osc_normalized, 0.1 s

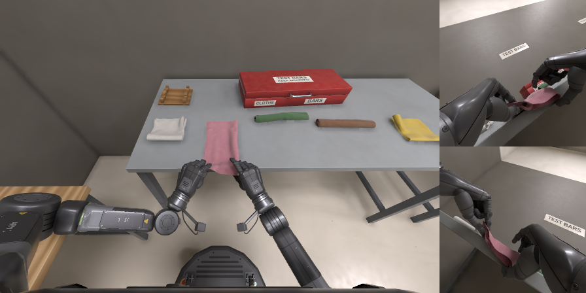R 419 -52 865, 81 44 -39, 34 19 92, 38, tips 15 11 124, 15 83 125, 6 44 75, -10 40 66, -22 39 59. L 411 44 882, 78 -41 -47, -41 22 -88, 0, tips 15 -39 125, 18 -54 126, 6 -44 70, -10 -40 63, -21 -39 56. Base. Head 0 49. Camera 81 1 1397, 64 0 -77, 0 -100 0

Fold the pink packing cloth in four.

[-0.002, -0.004, 0.010, -0.001, 0.012, 0.000, 0.28, -0.001, -0.014, 0.000, -0.002, 0.023, 0.000, 0.000, 0.000, 0.000, 0.000, 0.000, 0.000, -0.001, 0.000, 0.007, 0.000, 0.000, 0.000, 0.000, 0.000, 0.000, 1.00, 0.000, 0.000, 0.000, 0.000, 0.000, 0.000, 0.000, 0.000, -0.011, 0.000, 0.000, 0.000, 0.000, 0.000, 0.000, 0.000, 0.000, 0.000, 0.000, 0.000]
